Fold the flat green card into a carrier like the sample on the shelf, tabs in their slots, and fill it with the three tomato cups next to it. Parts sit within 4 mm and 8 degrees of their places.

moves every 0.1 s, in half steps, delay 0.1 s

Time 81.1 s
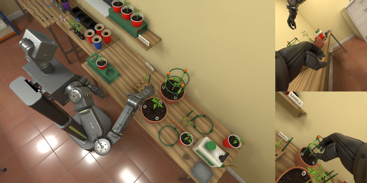C564 R527748372531588535559453566013t513527604i520552605m505552605r491534555l482533550e459738282 L433814388541588478422547541014t513474604i520447605m505447605r492466556l482467550e328785434

hold
B500498500
B500493501
R498500500 B499487501
B498482501
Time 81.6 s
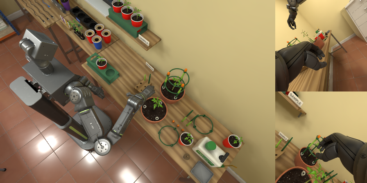C564 R528747372531588535559453566013t513527604i520552605m505552605r491534555l482533550e460738281 L433814388541588478422547541014t513474604i520447605m505447605r492466556l482467550e328785434

B498477502
B498472502
B498467502
B498463503
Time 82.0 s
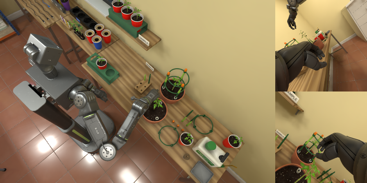C564 R536748365531588535558453566013t513527604i520552605m505552605r491534555l482533550e467738275 L441814380541588478422547541014t513474604i520447605m505447605r492466556l482467550e335785427

B497459504
B497455504
B496451503
B496447504
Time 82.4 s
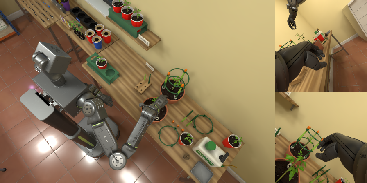C564 R549748354531588536558453567013t513527604i520552605m505552605r491534555l482533550e481738264 L454814368541588478421547540014t513474604i520447605m505447605r492466556l482467550e347785414

B496444504
B496441505
B496439505
B496437505
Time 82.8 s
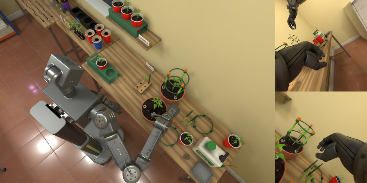C564 R567748340530588536557453567013t513527604i520552605m505552605r491534555l482533550e499738249 L472814352542588479421547539014t513474604i520447605m505447605r492466556l482467550e363785398

B495435504
B495434505
L498500500 B495433505
B496432505
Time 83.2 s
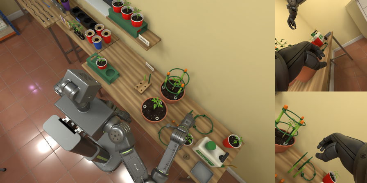C564 R588748323530588537556453568013t513527604i520552605m505552605r491534555l482533550e521738232 L492814335542588480420547538014t513474604i520447605m505447605r492466556l482467550e383785378

R498498502 B495432505
B495433506
B495433506
B496434505
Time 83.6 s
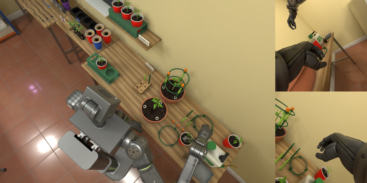C564 R610748306529588537555453569013t513527604i520552605m505552605r491534555l482533550e544738214 L514814316542588480419547537014t513474604i520447605m505447605r492466556l482467550e404785359

B496436504
B496438505
B496440505
B496443504
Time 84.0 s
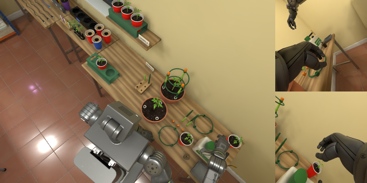C564 R630748291528588538554453570013t513527604i520552605m505552605r491534555l482533550e566738198 L535814300542588481419547535014t513474604i520447605m505447605r492466556l482467550e424785340

B496446504
B496450504
B497453504
B497457503
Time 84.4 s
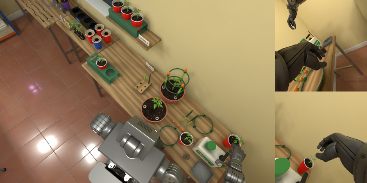C564 R648748278528588538553453571013t513527604i520552605m505552605r491534555l482533550e586738184 L552814286543588481419547535014t513474604i520447605m505447605r492466556l482467550e441785325

B497461503
B497466503
B498470502
B498475502
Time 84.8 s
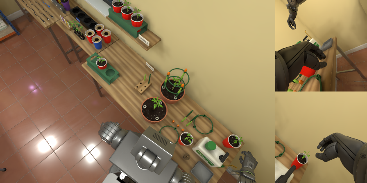C564 R660748270528588538552453571013t513527604i520552605m505552605r491534555l482533550e599738174 L564814276543589482418547534014t513474604i520447605m505447605r492466556l482467550e454785313

B499480502
B499485501
B499490500
hold
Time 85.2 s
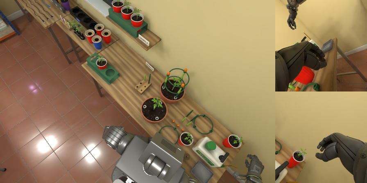C564 R666748265527588538552453571013t513527604i520552605m505552605r491534555l482533550e607738169 L570814272543588482418547534014t513474604i520447605m505447605r492466556l482467550e460785308

hold
hold
hold
hold
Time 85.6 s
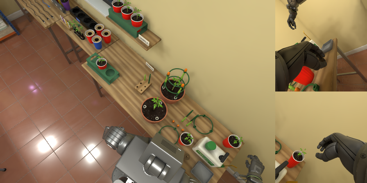C564 R666747265528588538552453571013t513527604i520552605m505552605r491534555l482533550e608738168 L570814272543588482418547533014t513474604i520447605m505447605r492466556l482467550e461785307

hold
hold
hold
R510512513500490498500t500498500i500501500m500501500e513500510 L497504524500496498500
